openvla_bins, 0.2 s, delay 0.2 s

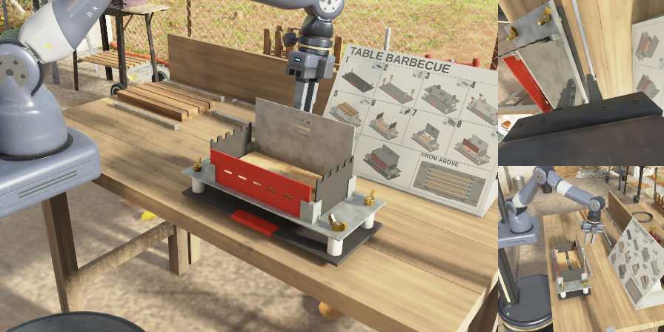R 113 -117 1127, -16 94 29, 62 -13 77, 24. Base. Camera 582, 2 -89 -45

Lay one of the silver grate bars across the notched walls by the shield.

127 160 144 128 128 128 55 128 128 128
